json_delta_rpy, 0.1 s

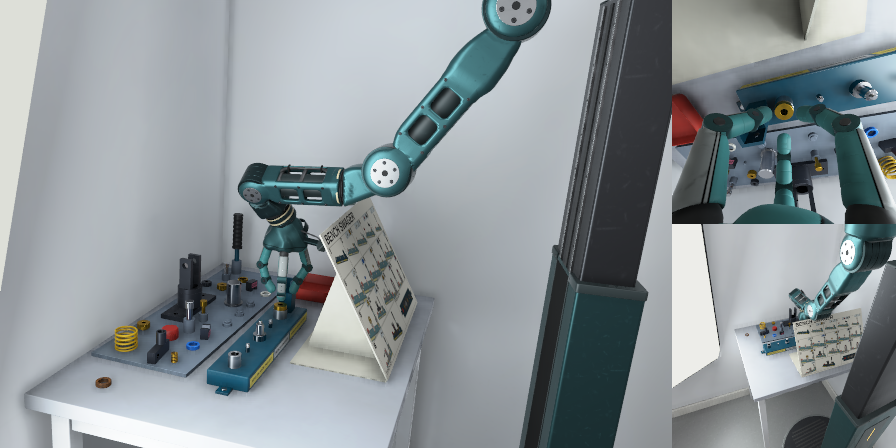R 469 -92 96, 2 -2 -100, 75 66 0, 34, tips 0 -25 152, 22 13 153, -22 13 152. Base. Camera 181 1100 563, 15 -96 -25, -98 -17 8

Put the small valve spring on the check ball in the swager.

{"arm": {"position": {"x": 1.9, "y": 2.7, "z": 2.1}, "rotation": {"roll": -0.5, "pitch": 0.0, "yaw": 0.0}}}
